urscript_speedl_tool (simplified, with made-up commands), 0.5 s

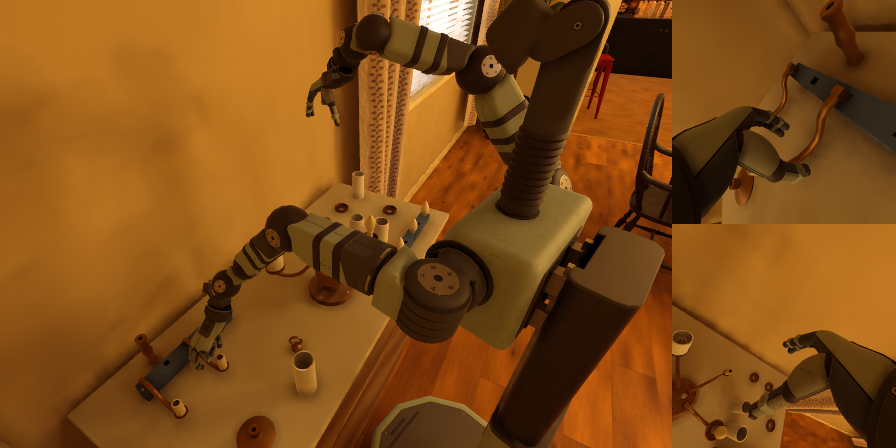R -39 311 861, 0 100 0, -70 0 72, 81, tips 13 -11 103, 20 89 104, 5 90 105, -9 34 55. L -341 799 521, 0 100 -1, 52 1 85, 53, tips 12 -7 104, 20 -73 106, 6 -72 106, -8 -34 55. Base. Camera 1642, -1 60 80, 100 2 0

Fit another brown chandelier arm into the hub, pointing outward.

right: speedl(in_tool([0.001, 0.001, 0.000, 0.00, 0.00, 0.00]), a=5)
right: rq_move(0)
right: set_thumb([0.000, 0.000, 0.000])
right: set_index([0.000, 0.000, 0.000])
right: set_middle([0.000, 0.000, 0.000])
right: set_ring([0.000, 0.000, 0.000])
left: speedl(in_tool([0.000, 0.000, 0.067, 0.00, 0.00, 0.00]), a=5)
left: rq_move(150)
left: set_thumb([0.000, -0.009, 0.000])
left: set_index([0.000, 0.017, 0.000])
left: set_middle([0.000, 0.013, 0.000])
left: set_ring([0.000, 0.000, 0.000])
set_base([0.000, 0.000, 0.000])
